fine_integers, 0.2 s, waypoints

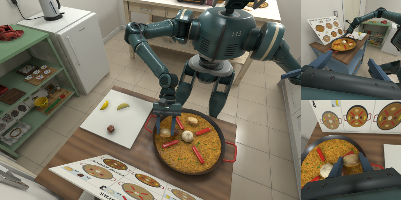R 621 -99 90, 63 21 -75, 32 -95 0, 47. L 296 321 234, 47 -82 -31, -88 -42 -22, 110. Base. Camera 939 -23 664, -60 -27 -76, -40 92 -1
62102,-9888,9002,-27979,-4523,-10617,4724,29632,32114,23424,17831,-13301,14765,11000,0,0,0

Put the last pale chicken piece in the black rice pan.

64356,-5317,8232,-28723,-2208,-10955,4361,29622,32126,23427,17819,-13299,14770,11000,-1,-20,-1
